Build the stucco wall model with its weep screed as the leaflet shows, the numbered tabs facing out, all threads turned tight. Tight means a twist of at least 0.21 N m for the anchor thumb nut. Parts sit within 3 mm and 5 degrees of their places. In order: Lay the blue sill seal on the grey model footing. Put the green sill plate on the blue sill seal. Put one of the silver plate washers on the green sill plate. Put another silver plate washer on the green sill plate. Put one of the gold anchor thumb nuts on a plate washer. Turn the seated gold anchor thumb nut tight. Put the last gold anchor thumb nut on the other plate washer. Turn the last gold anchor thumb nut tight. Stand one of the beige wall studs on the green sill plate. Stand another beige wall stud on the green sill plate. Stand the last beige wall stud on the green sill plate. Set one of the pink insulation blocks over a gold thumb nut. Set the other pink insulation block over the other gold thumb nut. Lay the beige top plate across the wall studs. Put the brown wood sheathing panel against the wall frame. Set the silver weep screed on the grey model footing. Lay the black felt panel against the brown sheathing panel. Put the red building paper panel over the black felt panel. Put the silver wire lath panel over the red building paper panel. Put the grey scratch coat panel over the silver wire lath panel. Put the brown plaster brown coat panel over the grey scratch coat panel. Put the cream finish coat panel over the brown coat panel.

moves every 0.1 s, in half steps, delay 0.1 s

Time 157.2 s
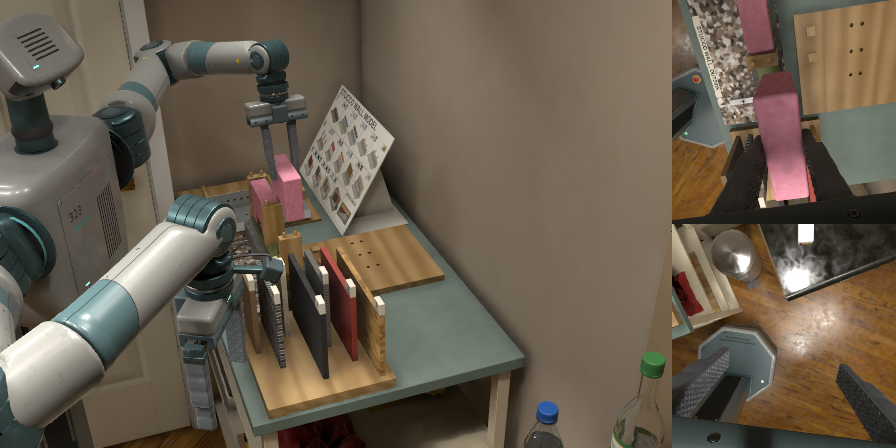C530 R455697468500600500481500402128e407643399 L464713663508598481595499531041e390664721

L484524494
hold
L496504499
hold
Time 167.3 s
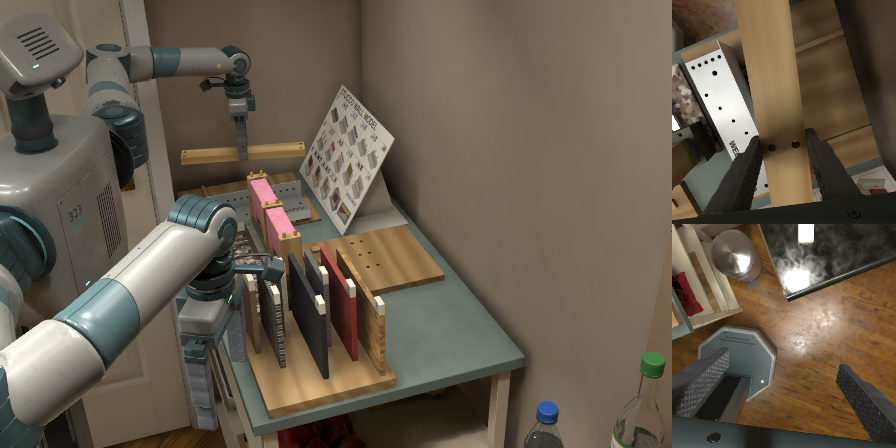C530 R455697468500600500481500402128e407643399 L430744764500600500494500600050e360663717

L534400445500552500500
L540420422500552500500
L540440400500552500500e500490500
L535456388499552502500
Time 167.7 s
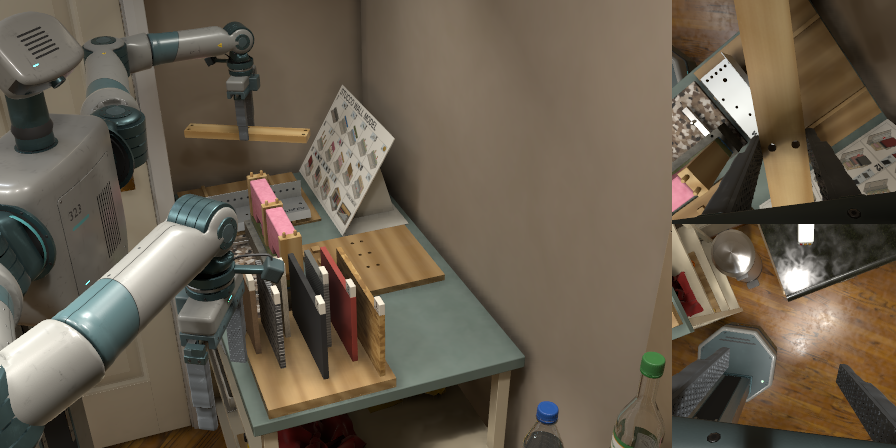C530 R455697468500600500481500402128e407643399 L435728758500600501522499598050e360658717

L530466381498552499500
L526474377497552500500
L522478375498552499500e498498499
L522482372497552500500e504500501
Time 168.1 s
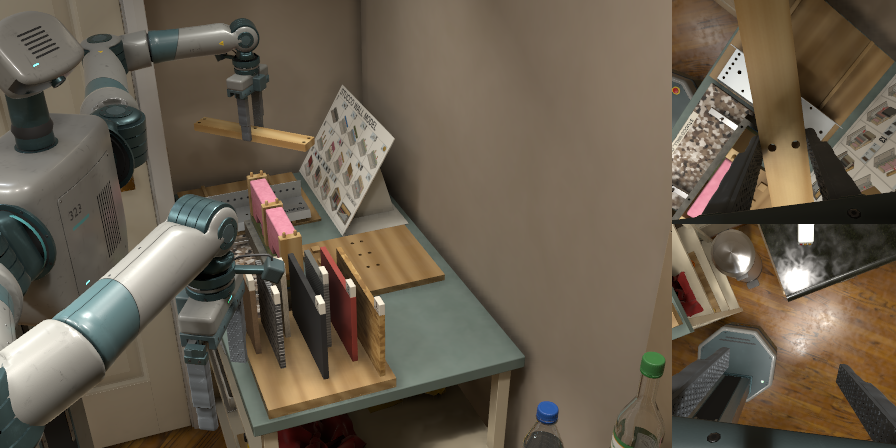C530 R455697468500600500481500402128e407642399 L441722741500600501548499588050e359657716

L522486372498552499500e513506503
L522492372497552500500e516508506
L524500373498552499500
L524510373497552500500
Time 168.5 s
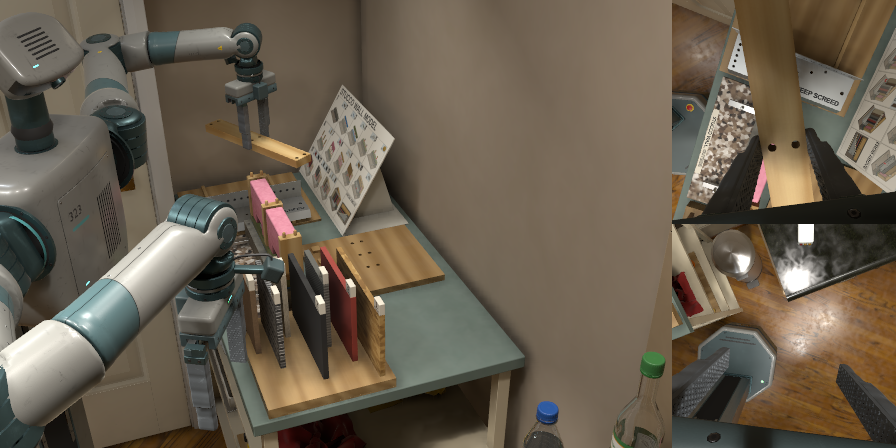C530 R455697468500600500481500402128e407642399 L445720722500600501570499571050e359657716

L525518375499552502500
L528528374499552502500e556506514
L534536374500548500500e568510516
L535544375498540499500e576512515
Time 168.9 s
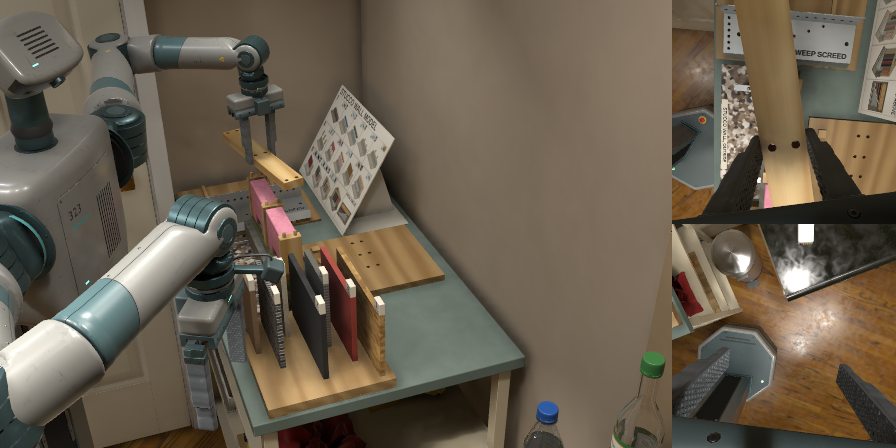C530 R455697468500600500481500402128e407642399 L449722703500600501587500549050e365658718

L531540390498528499500e576508512
L525536411e568506510
L515532442498508499500
L506530468
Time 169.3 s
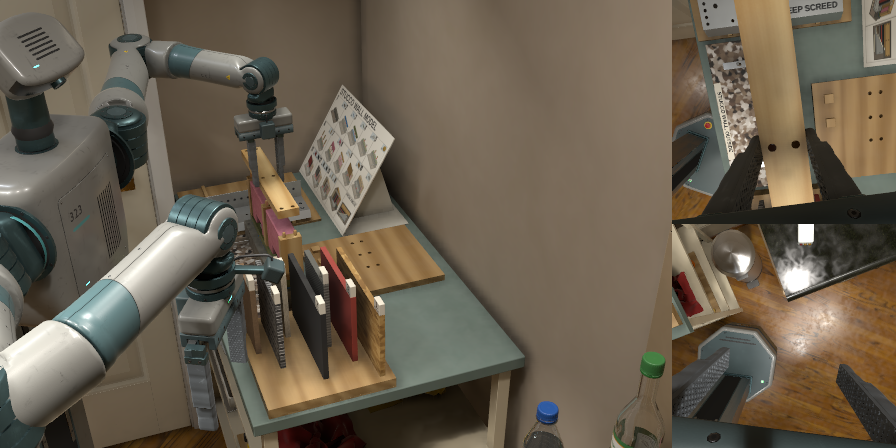C530 R455697468500600500481500402128e407643399 L454729685500600501595500532050e376659720

L500522487
hold
hold
hold
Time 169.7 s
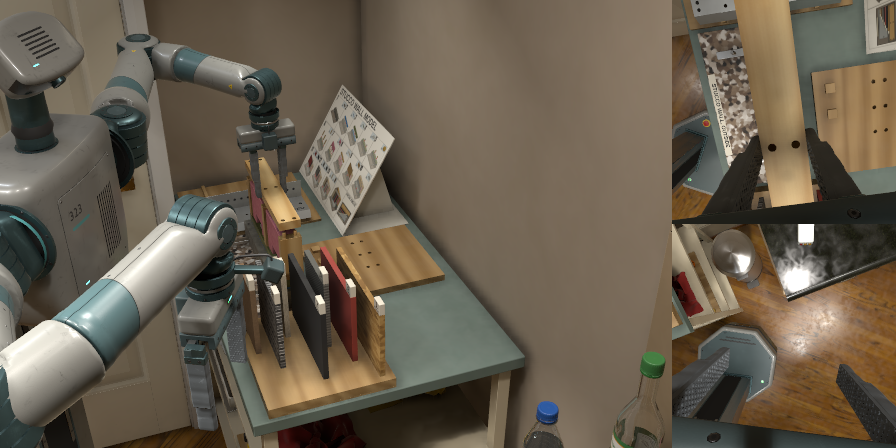C530 R455697468500600500481500402128e407642399 L455733682500600500595500531050e379659720

hold
L498504499
L496510499
L496518499
L496522499
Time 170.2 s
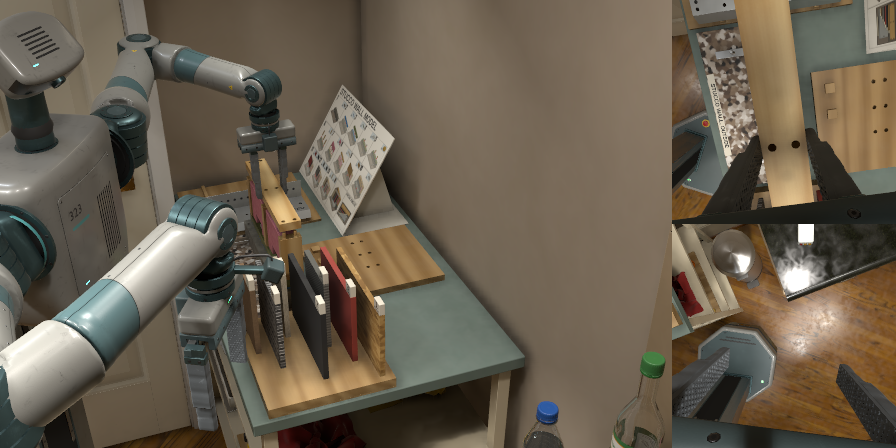C530 R455697468500600500481500402128e407642399 L455734682501600500595499531050e380659720

L496526499499500502500
L498524499
L498516499
hold
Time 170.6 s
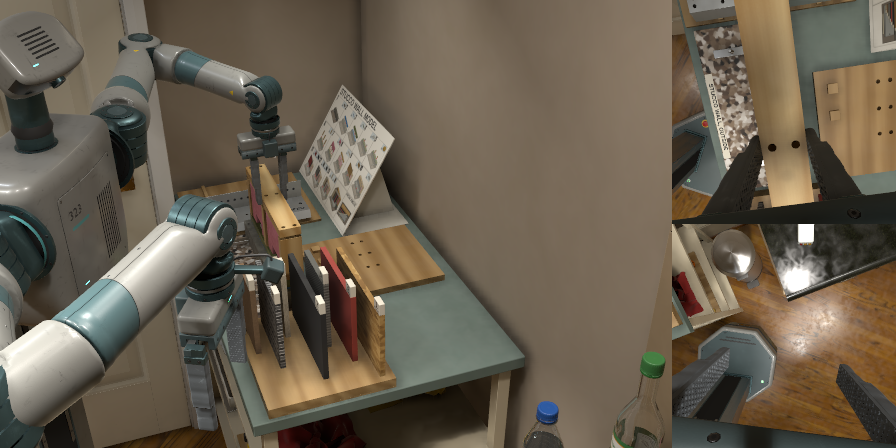C530 R455697468500600500481500402128e407642399 L455738682500600500595500531050e380659720

hold
hold
L497502500500500500510
hold
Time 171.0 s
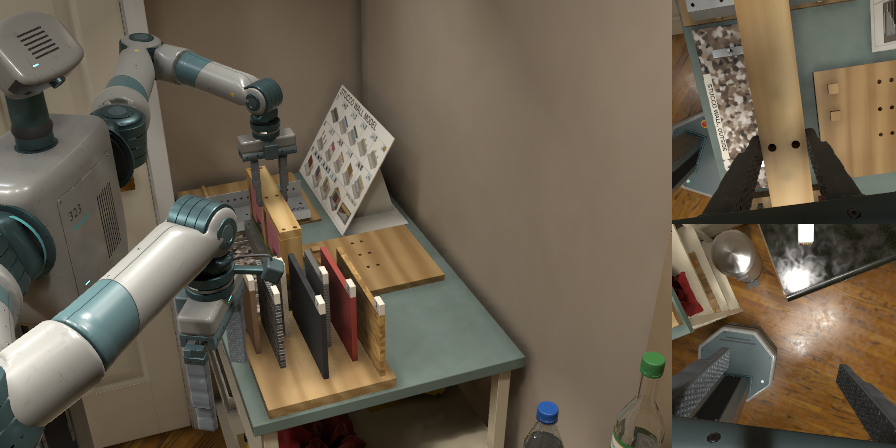C530 R455697468500600500481500402128e407642399 L455739682500600500595500531050e380659720

hold
L498498499
L497496497
L497486497
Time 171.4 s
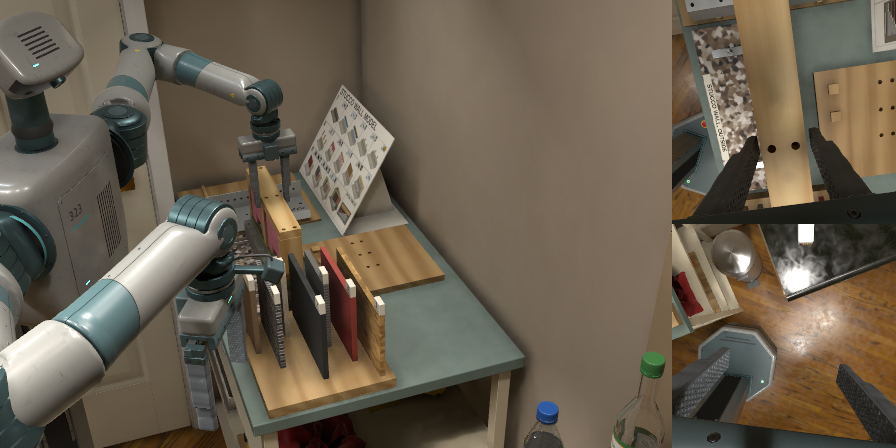C530 R455697468500600500481500402128e407642399 L455740682500600500595500531060e380659720

L497474497
L498448499e494506500
L497426500
L497408500
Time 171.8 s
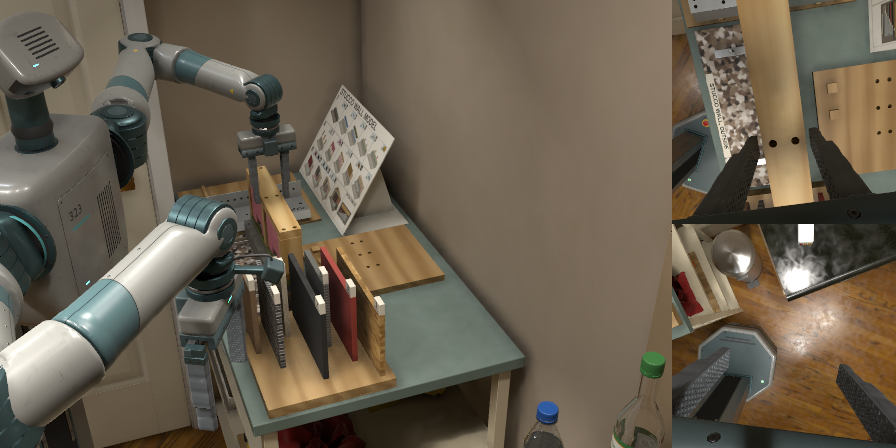C530 R455697468500600500481500402128e407642399 L455735682500600500595500531060e380659720

L497402500
L498416499
L498438499
L497464500
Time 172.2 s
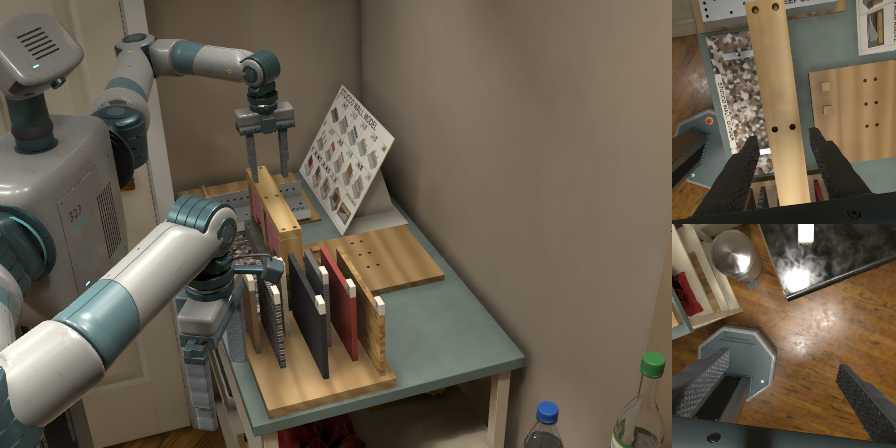C530 R455697468500600500481500402128e407643399 L455721682500600500595500531060e379659720

L496482499
hold
hold
hold
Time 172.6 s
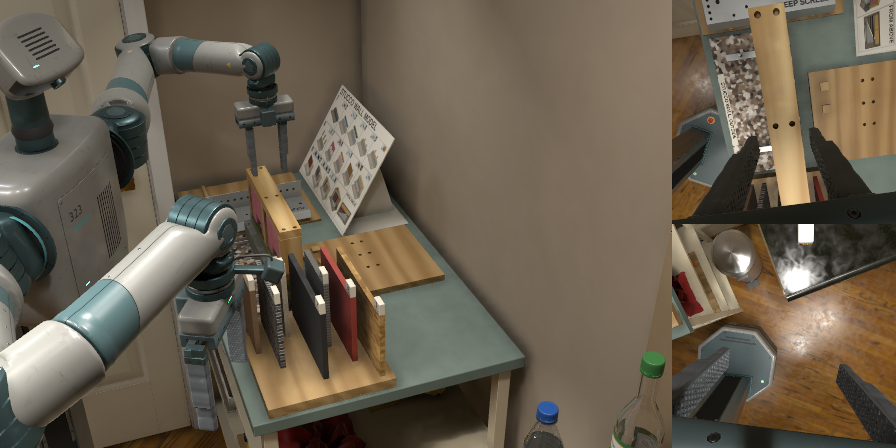C530 R455697468500600500481500402128e407643399 L455718682500600500595500531060e380659720

hold
L498498499 B498498504
B494494516
B488487534
B482480551
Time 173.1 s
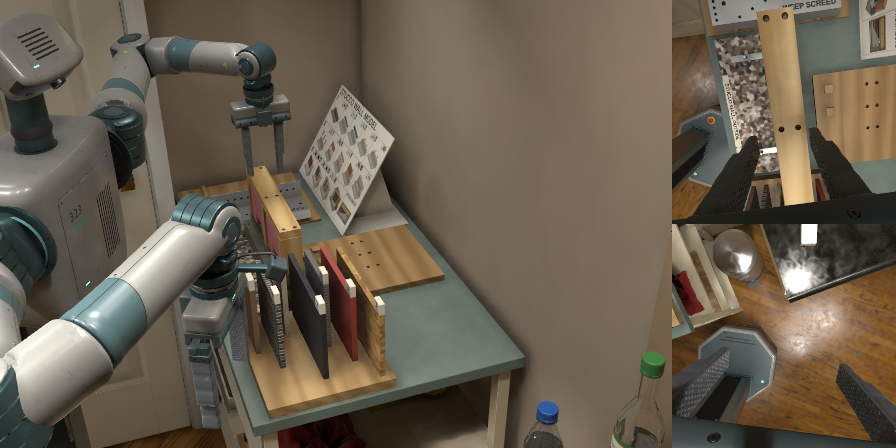C530 R457697470500600500483500401128e409643399 L451719683500600500594500534060e376659720

B477475563
B474472569
B475472569
B477475563
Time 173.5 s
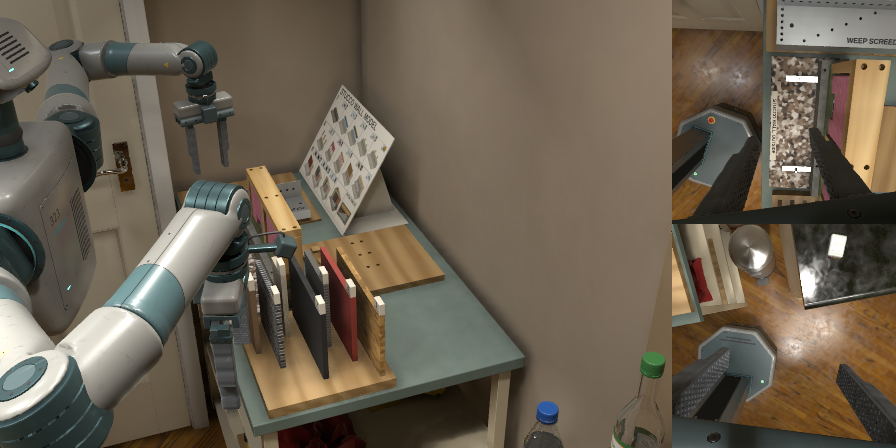C530 R459697479500600500501500400128e424643401 L415718688500600500587500550060e339659712

B482480552
B487486537
B494493519
hold
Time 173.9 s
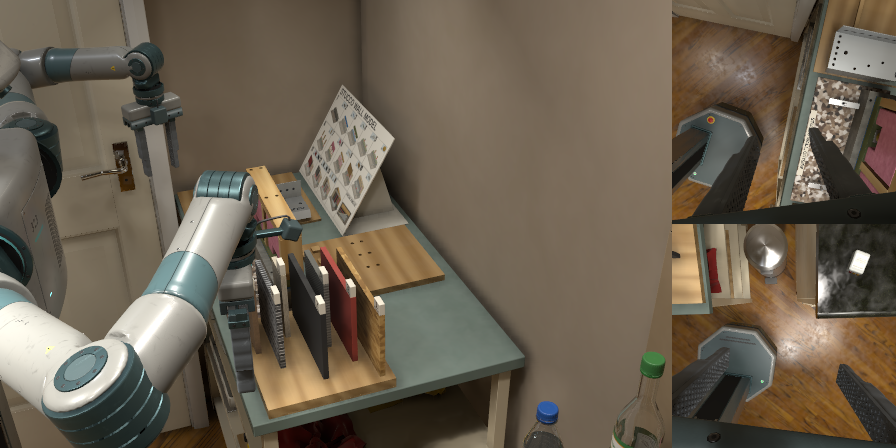C530 R461697486500600500515500401128e438643406 L389718688500600500579500561060e307659700

hold
hold
hold
hold
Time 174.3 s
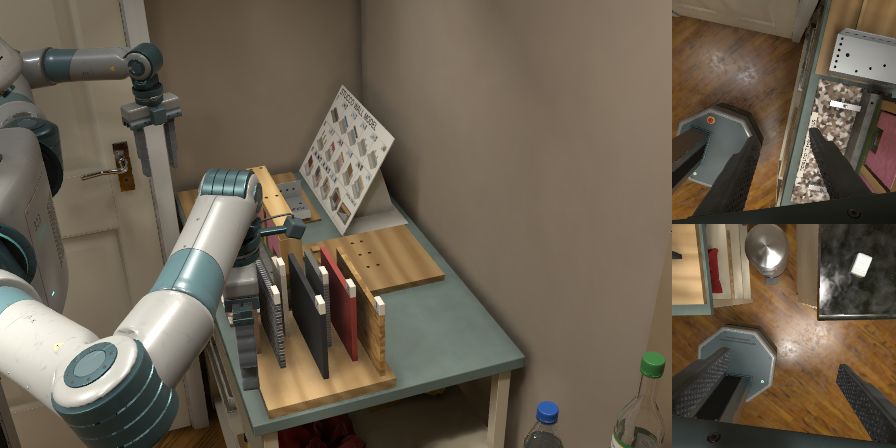C530 R461697487500600500515500401128e439643406 L390719689500600500579500561060e305659699

hold
hold
hold
hold
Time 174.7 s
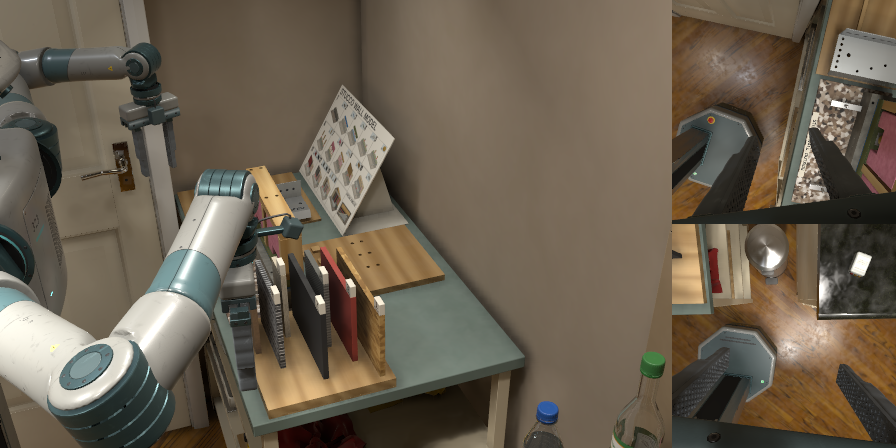C530 R461697487500600500515500401128e439643406 L389718688500600500579500561060e305659699

hold
hold
L509498487
L525498471500500500466
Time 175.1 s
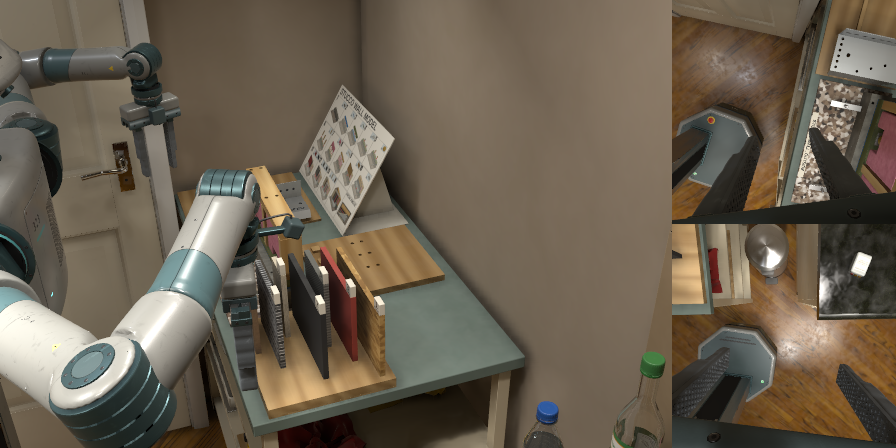C530 R461697487500600500515500401128e439643406 L389718688500600500579500561060e305659699

L555500444
L582500422500502500500
L600502404500504500500
L609502393500508500500
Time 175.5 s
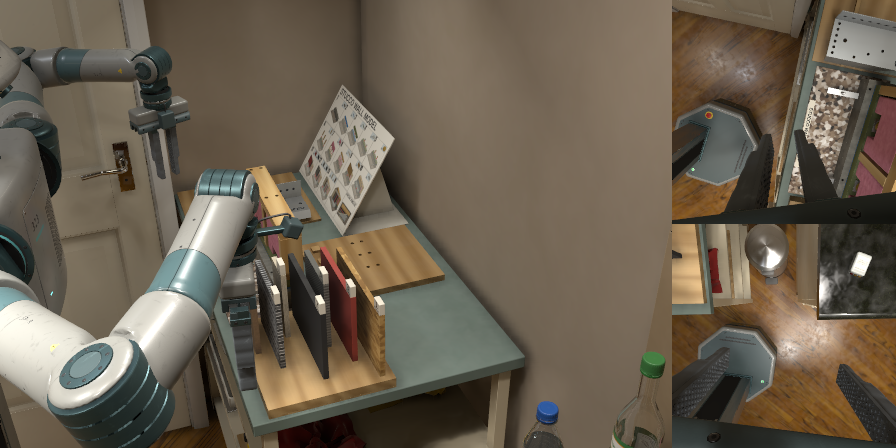C530 R461697487500600500515500401128e439643406 L398719680500600500579500561026e314659703

L612502390500510500500
L611502387498512499500
L611502387498514499500
L613500386500514497500e696518498
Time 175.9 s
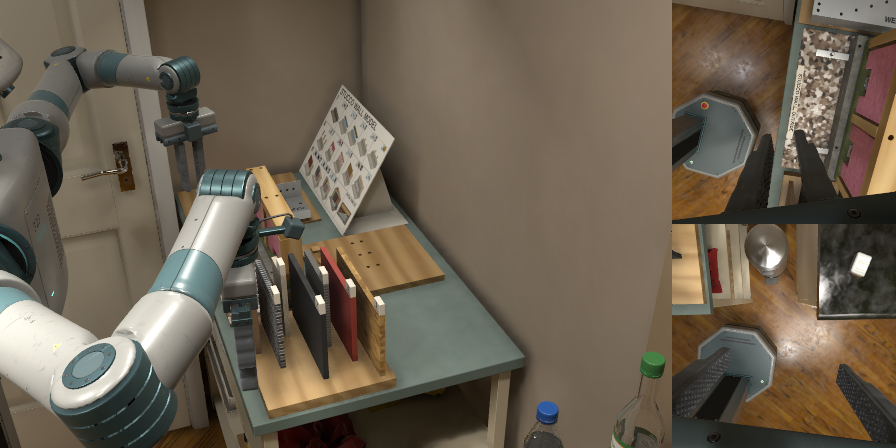C530 R461697487500600500515500401128e439643406 L415719664500600500582500557026e340662709

L613502386501514498500e696514486
L613502386501514498500
L613502386500514500500
L613500386498514499500
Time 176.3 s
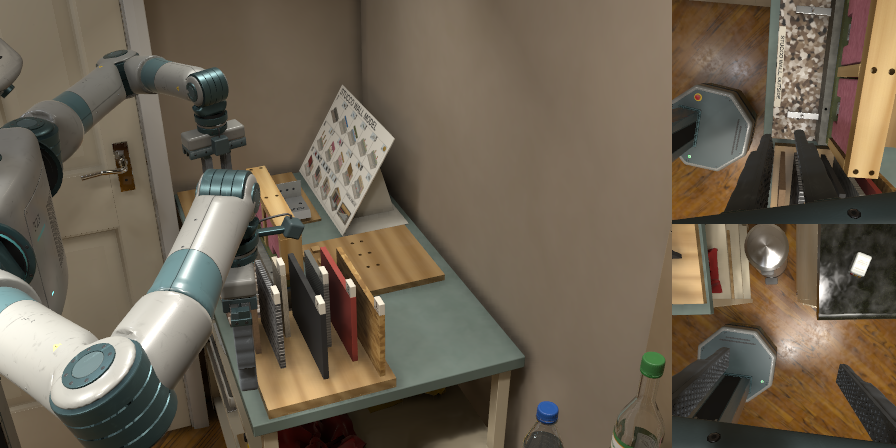C530 R461697487500600500515500401128e439642406 L433720647500600500586500550026e370664708

L611500387498514499500
L613502389498514499500
L613502389500516497500
L613504389500516497500e646504409
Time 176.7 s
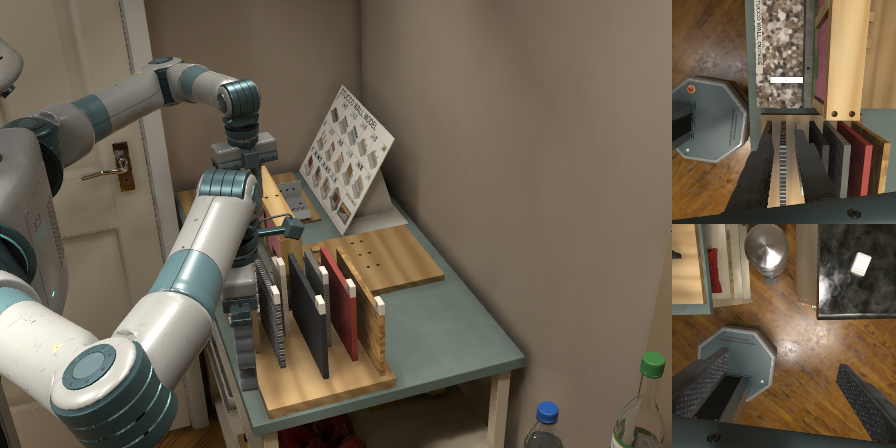C530 R461697487500600500515500401128e439642406 L450720630499600500590500544026e397666699

L615504390500514497500
L616504391500514497500
L616508391498514499500
L616510394498512499500
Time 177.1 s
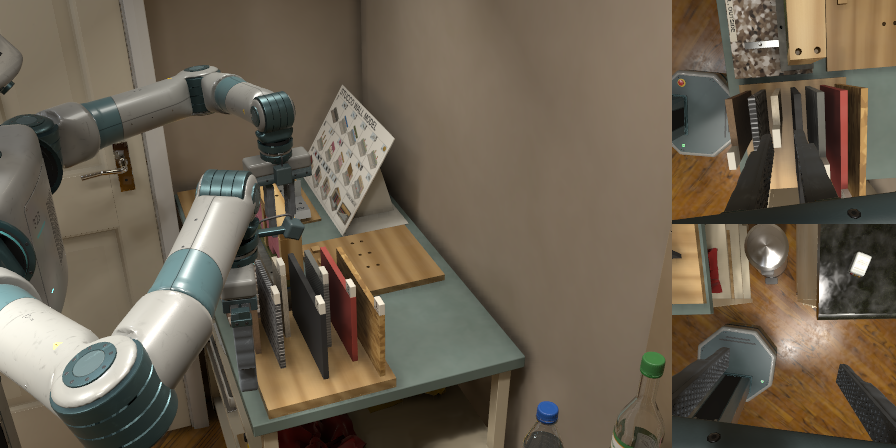C530 R461697487500600500515500401128e439642406 L468721613500600500593500537026e419667685

L618514395500510497500
L620518399500508497500
L621520401
L621524404
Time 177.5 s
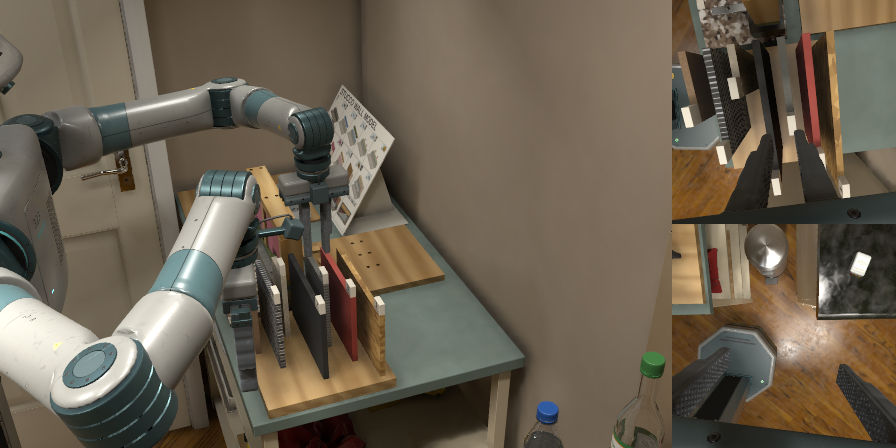C530 R461697487500600500515500401128e439642406 L487723597499600500595501531026e435668667

L622528406
L618530411
L603528422
L584526438
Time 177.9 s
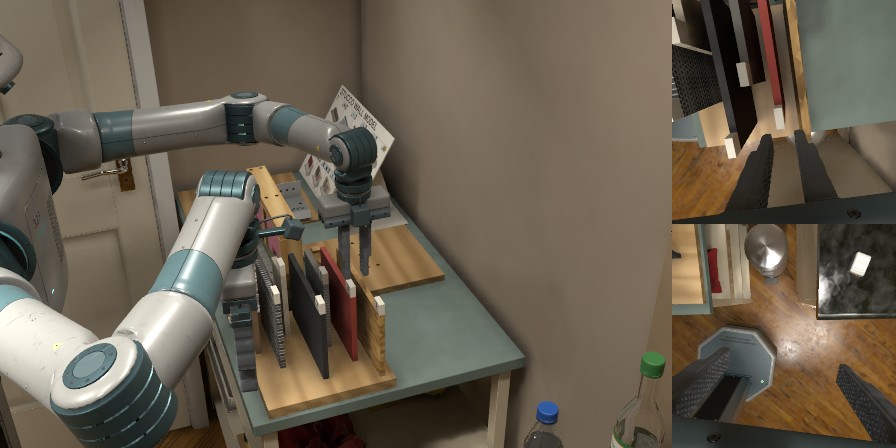C530 R461697486500600500515500401128e439641405 L505728582499600500595501531026e447669648

L554528462
L528530482
L510524498
hold
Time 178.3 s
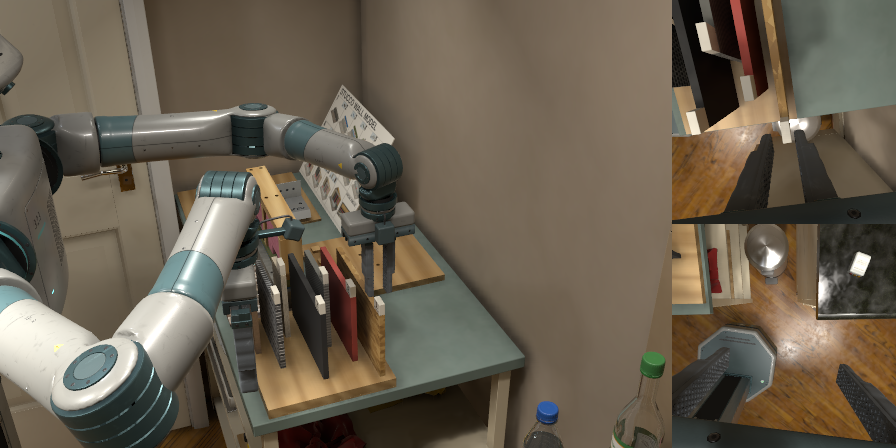C530 R461697486500600500515500401128e439641406 L514732575500600500595500531026e452670635

hold
hold
hold
hold
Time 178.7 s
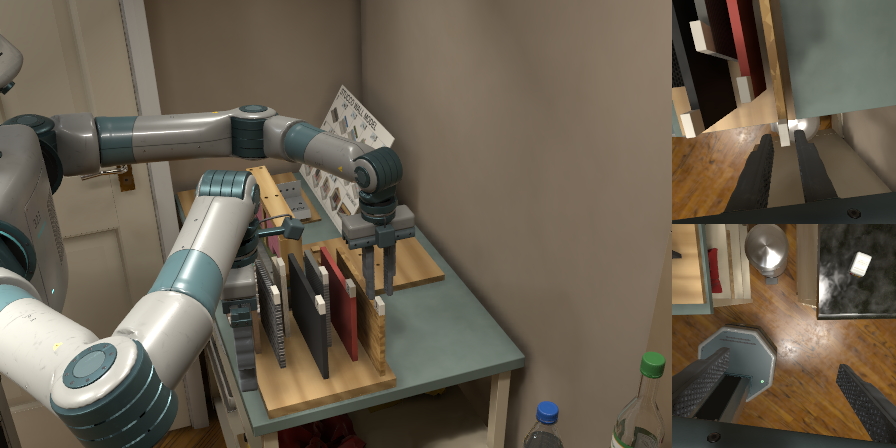C530 R461697486500600500515500401128e439641405 L514734575500600500595500531026e452671634

hold
L496498505
L495496506
hold
hold
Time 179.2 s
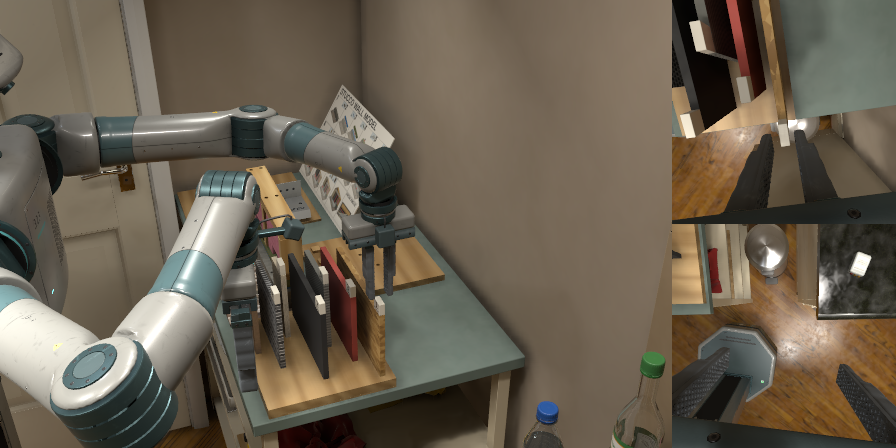C530 R461697486500600500515500401128e439641405 L514734576500600500595500531026e452671635

hold
hold
L496508502
L496518502502500501500
L496534502
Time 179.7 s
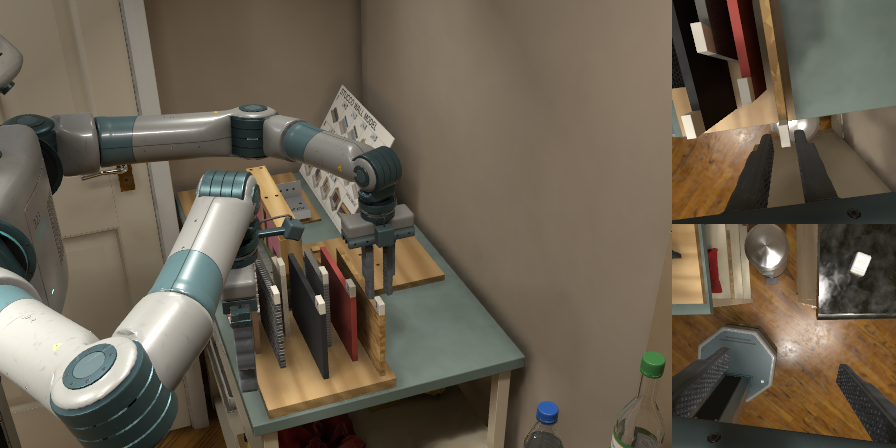C530 R461697486500600500515500401128e439641405 L514734576500600500595500531026e452671635

L499544502
L499546502
L497540500
L496526502
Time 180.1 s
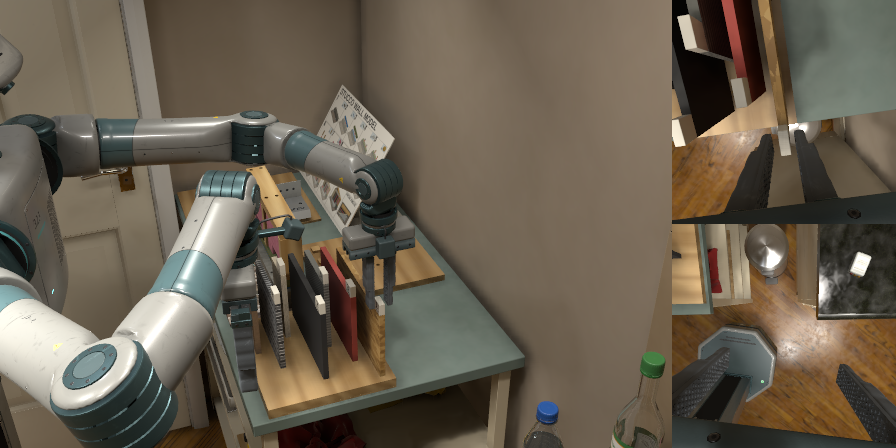C530 R461697486500600500515500401128e439641405 L514741576500600501595500531026e452674634

hold
hold
hold
L497498503500500500474
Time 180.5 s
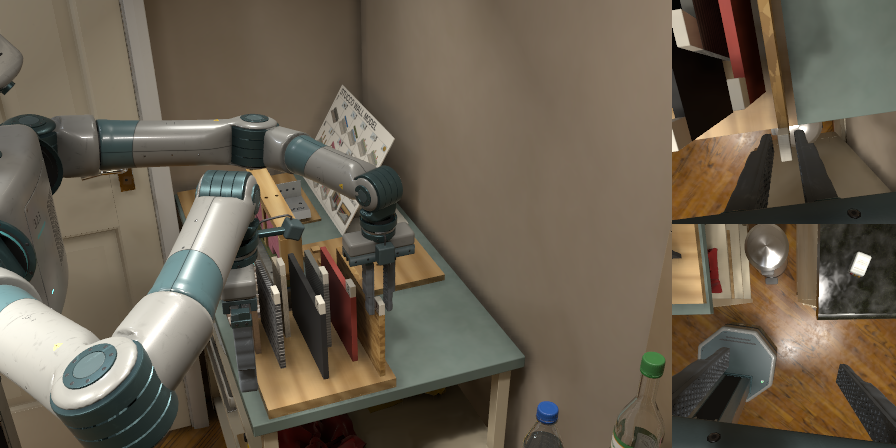C530 R461697486500600500515500401128e439641405 L514743576500600501595500531026e452676634

hold
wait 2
L496496502
L496482502
L496460502
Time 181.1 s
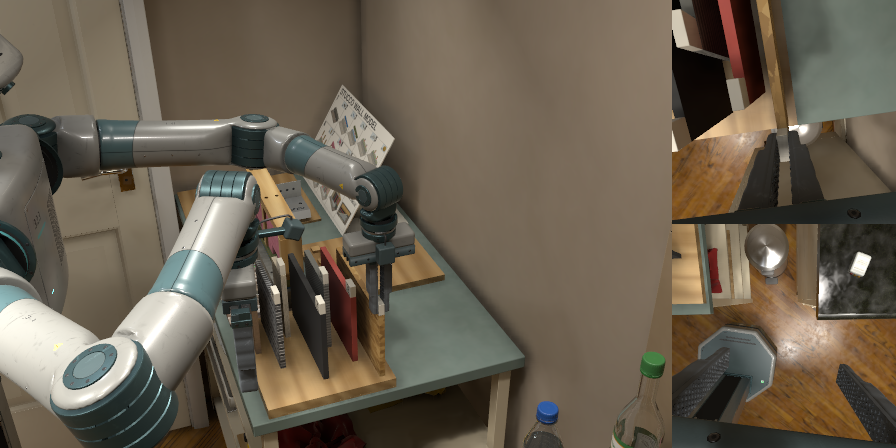C530 R461697486500600500515500401128e439641405 L514743576500600501595500531011e452676634

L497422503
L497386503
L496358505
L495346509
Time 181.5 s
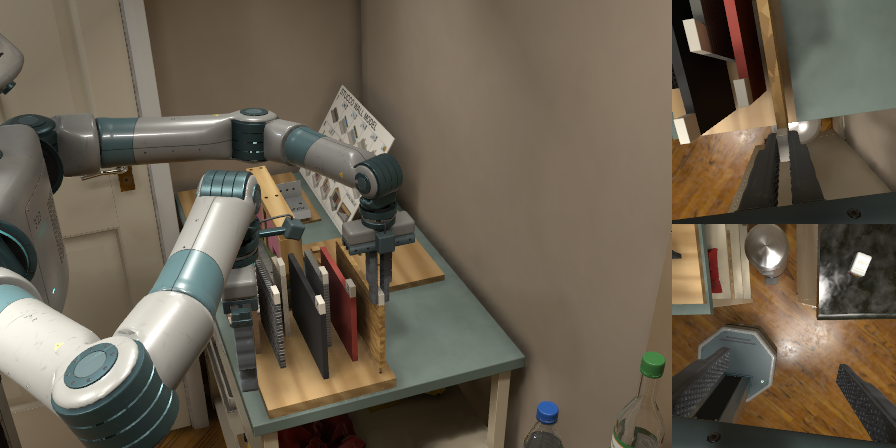C530 R461697487500600500515500401128e439641405 L514735576500600500595500531011e452672635

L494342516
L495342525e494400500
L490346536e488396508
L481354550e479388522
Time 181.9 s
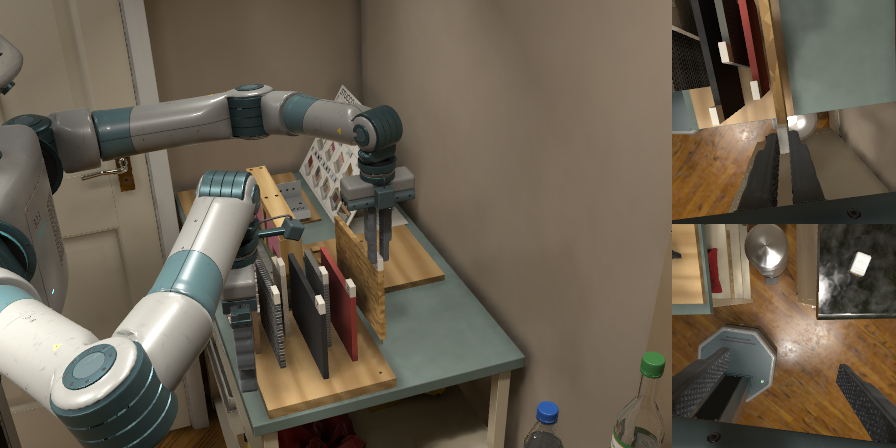C530 R461697486500600500515500401128e439642405 L514711577500600500595500531012e453658635

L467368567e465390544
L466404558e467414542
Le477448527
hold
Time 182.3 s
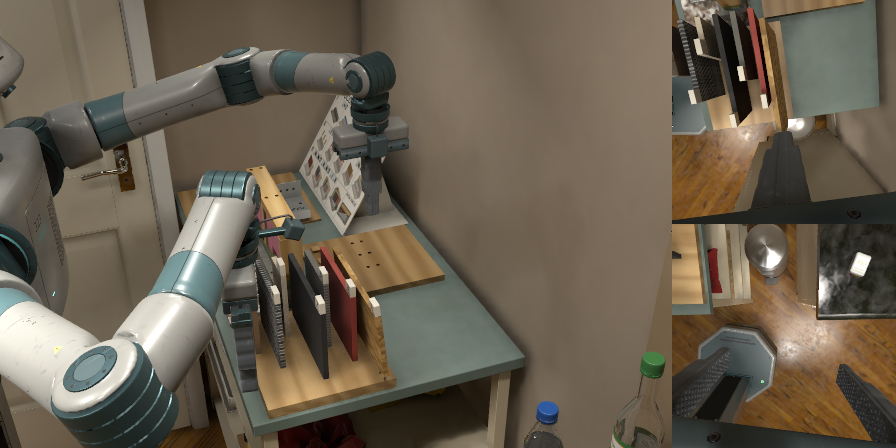C530 R461697486500600500515500401128e439642406 L511691586500600501595500531000e448641641

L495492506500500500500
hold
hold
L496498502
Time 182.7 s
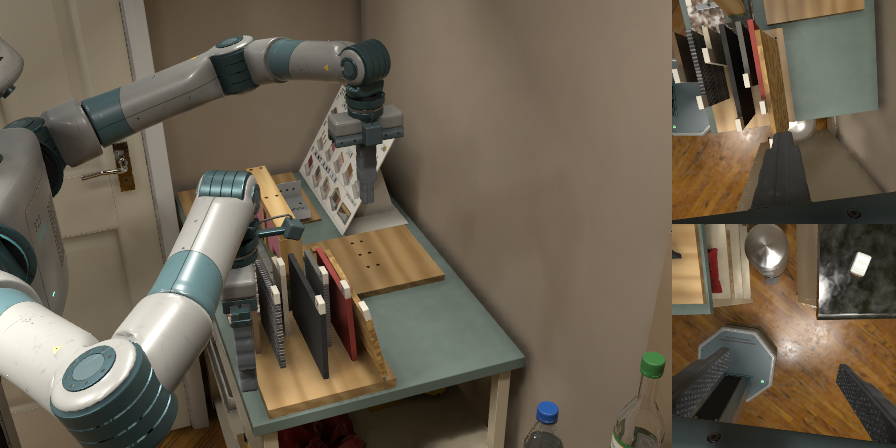C530 R461697486500600500515500401128e439642406 L510688588500600501595500531000e447638643

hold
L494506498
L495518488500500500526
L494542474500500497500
